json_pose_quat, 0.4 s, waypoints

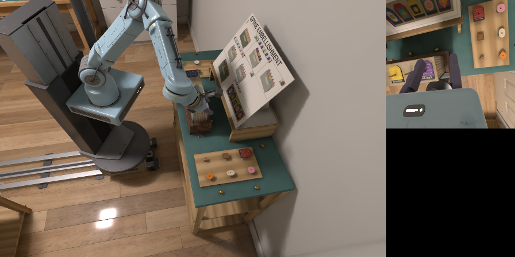R 635 -85 1011, 57 30 -77, 47 -88 0, 52. Base. Camera 708 -609 1670, -14 54 -83, 95 30 4
{"arm": {"position": [0.635, -0.085, 1.011], "rotation": [0.082, -0.912, -0.229, -0.331], "gripper": 0.052}, "base": [0.000, 0.000, 0.000]}

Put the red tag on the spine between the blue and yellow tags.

{"arm": {"position": [0.708, -0.135, 0.990], "rotation": [0.080, -0.912, -0.226, -0.332]}}
